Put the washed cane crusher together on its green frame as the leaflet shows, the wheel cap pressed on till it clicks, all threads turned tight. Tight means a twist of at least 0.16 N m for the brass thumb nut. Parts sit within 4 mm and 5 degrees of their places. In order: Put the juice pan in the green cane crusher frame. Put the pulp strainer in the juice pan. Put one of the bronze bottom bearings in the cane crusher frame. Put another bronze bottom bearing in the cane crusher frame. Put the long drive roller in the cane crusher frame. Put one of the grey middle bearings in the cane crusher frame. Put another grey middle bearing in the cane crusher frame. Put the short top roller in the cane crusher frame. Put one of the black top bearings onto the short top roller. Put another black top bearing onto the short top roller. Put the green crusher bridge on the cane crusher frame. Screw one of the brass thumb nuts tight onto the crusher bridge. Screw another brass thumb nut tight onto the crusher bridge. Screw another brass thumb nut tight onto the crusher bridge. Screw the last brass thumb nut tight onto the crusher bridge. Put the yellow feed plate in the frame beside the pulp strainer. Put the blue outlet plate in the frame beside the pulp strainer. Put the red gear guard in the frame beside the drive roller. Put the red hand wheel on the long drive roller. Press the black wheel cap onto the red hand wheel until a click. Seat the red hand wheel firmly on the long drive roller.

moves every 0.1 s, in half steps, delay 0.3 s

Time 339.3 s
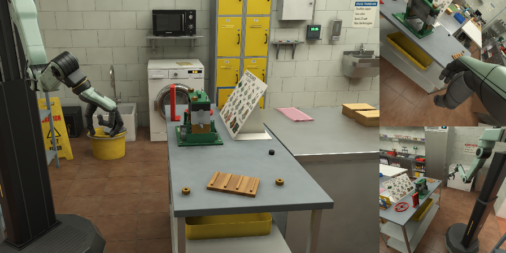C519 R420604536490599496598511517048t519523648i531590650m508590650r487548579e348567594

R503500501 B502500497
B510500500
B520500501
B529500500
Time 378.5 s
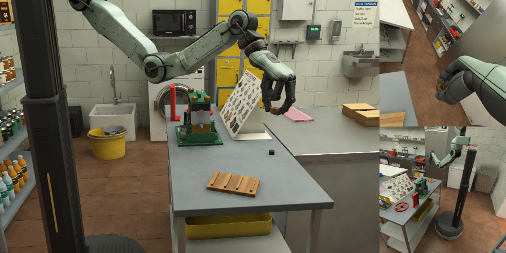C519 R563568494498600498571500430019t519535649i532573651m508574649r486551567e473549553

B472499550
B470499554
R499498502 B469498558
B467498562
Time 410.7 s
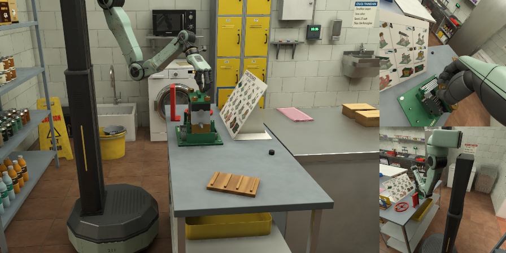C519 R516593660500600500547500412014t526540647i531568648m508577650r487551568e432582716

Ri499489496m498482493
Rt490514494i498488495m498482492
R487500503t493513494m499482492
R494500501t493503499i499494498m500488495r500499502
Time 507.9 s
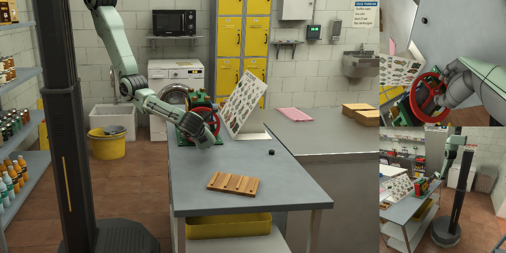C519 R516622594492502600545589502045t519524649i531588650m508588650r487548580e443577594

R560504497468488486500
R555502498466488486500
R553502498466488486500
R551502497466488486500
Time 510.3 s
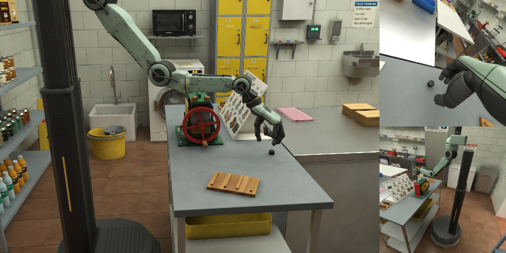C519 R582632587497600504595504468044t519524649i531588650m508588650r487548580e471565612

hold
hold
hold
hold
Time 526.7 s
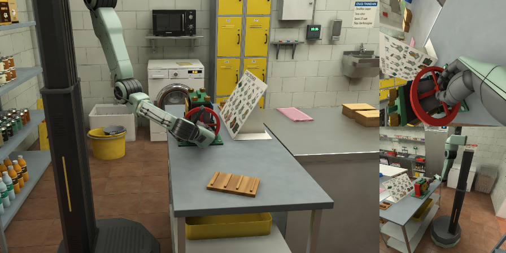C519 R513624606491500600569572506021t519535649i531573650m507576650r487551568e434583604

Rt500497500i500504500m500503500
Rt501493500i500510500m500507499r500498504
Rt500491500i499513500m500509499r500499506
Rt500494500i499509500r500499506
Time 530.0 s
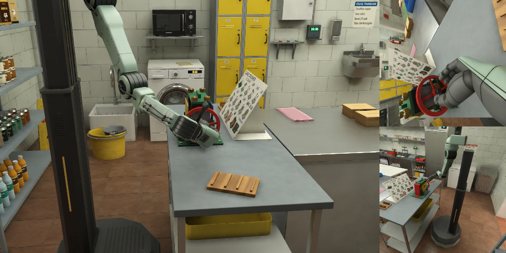C519 R515614582491500600569572506044t519524649i531588650m508588650r487549580e443573587

hold
hold
hold
hold
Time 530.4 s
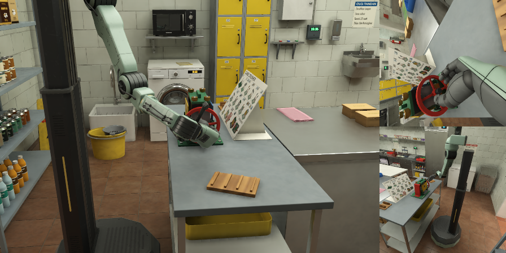C519 R515614583491500600569572506044t519524649i531588650m508588650r487549580e443573587

hold
hold
hold
hold
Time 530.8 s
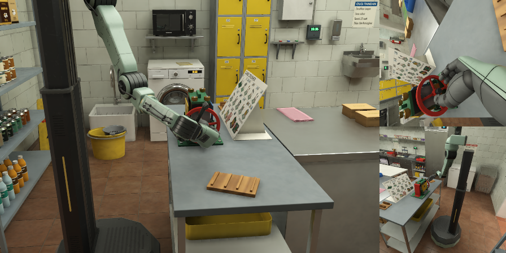C519 R515614583491500600569572506044t519524649i531588650m508588650r487549580e443573587

done
